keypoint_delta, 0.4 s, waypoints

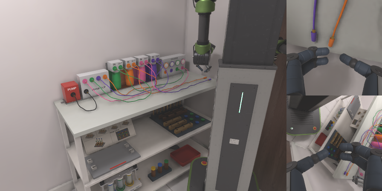R 675 441 1224, -64 77 6, -76 -64 12, 22, tips 0 -20 129, 12 19 131, -12 19 130. L 503 526 1675, 22 96 15, -66 4 75, 21, tips 0 20 130, 12 -18 131, -12 -19 130. Base. Camera 591, -1 40 92, 100 4 0

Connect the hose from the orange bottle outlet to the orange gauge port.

R500500501497497500504503499t500501500i500499500m500501500 L507518496512501497503500480t500501500i500500500m500500500 B500500500
